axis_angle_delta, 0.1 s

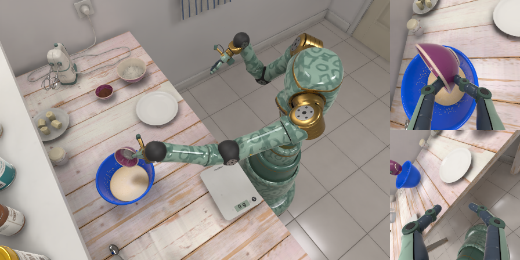R 395 -122 184, 59 45 -67, 10 -86 -50, 36, tips 0 -24 96, 0 23 97. L 592 326 180, 57 -23 -79, -67 -69 -28, 0, tips 0 2 94, 0 -5 97. Camera 307 690 1049, 10 -50 -86, -98 -20 0

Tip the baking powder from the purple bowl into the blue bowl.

right position: 0.0 0.0 0.0; gripper: 3.6; thumb: 0.0 0.1 0.0; index: 0.0 0.0 0.0
left position: 0.1 0.3 0.0; rotation: -0.89 -0.37 0.28 9.0; thumb: 0.0 -2.1 -1.6; index: 0.0 3.7 -5.0
